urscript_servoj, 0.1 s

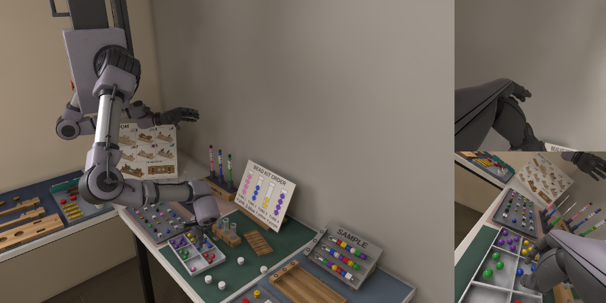R joints -32 37 106 72 -63 -87, 200 -341 800, 0 0 -100, 16 99 0, 9, tips 15 29 125, 22 63 126, 5 44 74, -11 40 66, -27 38 60. L joints -37 6 140 77 -29 -4, 344 107 1104, 40 -89 -22, -88 -30 -37, 96, tips 15 12 123, 26 -105 124, 5 -106 125, -16 -106 121, -40 -102 103. Torso joints 585. Base. Camera -98 -1221 1560, 39 82 -41, 90 -44 -3
servoj([-0.5554, 0.6410, 1.8415, 1.2582, -1.1078, -1.5168]) # right
rq_move(230) # right
set_thumb([0.015, 0.029, 0.125]) # right
set_index([0.022, 0.063, 0.126]) # right
set_middle([0.005, 0.044, 0.074]) # right
set_ring([-0.011, 0.040, 0.066]) # right
set_little([-0.027, 0.038, 0.060]) # right
servoj([-0.6510, 0.1039, 2.4395, 1.3492, -0.4999, -0.0700]) # left
rq_move(0) # left
set_thumb([0.015, 0.012, 0.123]) # left
set_index([0.026, -0.105, 0.124]) # left
set_middle([0.005, -0.106, 0.125]) # left
set_ring([-0.016, -0.106, 0.121]) # left
set_little([-0.040, -0.102, 0.103]) # left
set_torso([0.585])
set_base([0.000, 0.000, 0.0000])

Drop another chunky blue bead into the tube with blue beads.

servoj([-0.5380, 0.6311, 1.8275, 1.2543, -1.1513, -1.5634]) # right
servoj([-0.6507, 0.1037, 2.4396, 1.3480, -0.5002, -0.0689]) # left
set_base([0.000, 0.000, -0.0004])
